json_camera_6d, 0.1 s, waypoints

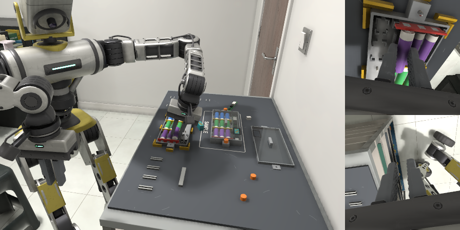R -267 146 579, -1 89 46, -100 -5 7, 15. L 15 63 915, -26 75 61, -95 -31 -2, 17. Base. Camera 516, 1 -89 -45
{"right": {"position": [-0.267, 0.146, 0.579], "rotation": [-0.090, 0.455, -0.886, -0.996, -0.052, 0.075], "gripper": 0.015}, "left": {"position": [0.015, 0.063, 0.915], "rotation": [-0.176, 0.580, -0.796, -0.951, -0.309, -0.015], "gripper": 0.017}, "base": [0.000, 0.000, 0.000]}

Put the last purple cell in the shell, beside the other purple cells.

{"right": {"position": [-0.267, 0.146, 0.579], "rotation": [-0.081, 0.455, -0.887, -0.997, -0.048, 0.067], "gripper": 0.015}, "left": {"position": [0.016, 0.068, 0.921], "rotation": [-0.175, 0.462, -0.869, -0.944, -0.330, 0.015], "gripper": 0.012}, "base": [0.000, 0.000, 0.000]}
